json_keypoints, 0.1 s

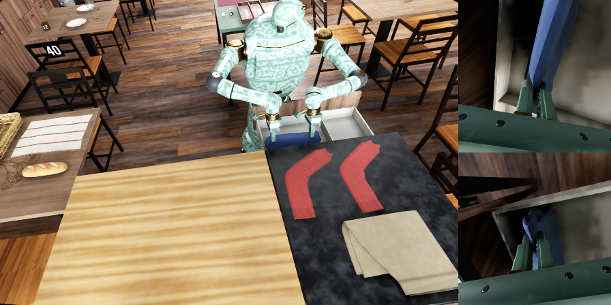R 582 -114 752, 23 0 -97, -97 0 -23, 8. L 584 87 751, 23 1 -97, -97 0 -23, 8. Base. Camera 1580 -350 1780, -68 0 -74, 10 99 -9
{"right": {"points": [554.1, -114.2, 868.7, 595.9, -113.8, 755.3, 568.5, -113.8, 748.7]}, "left": {"points": [555.7, 85.3, 867.9, 570.0, 86.7, 748.0, 597.1, 86.7, 754.5]}, "base": [0.0, 0.0, 0.000]}

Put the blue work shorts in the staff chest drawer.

{"right": {"points": [544.2, -115.0, 864.0, 584.7, -114.6, 750.3, 560.1, -114.6, 744.3]}, "left": {"points": [544.9, 85.2, 863.0, 561.5, 86.0, 743.5, 585.8, 86.0, 749.5]}}
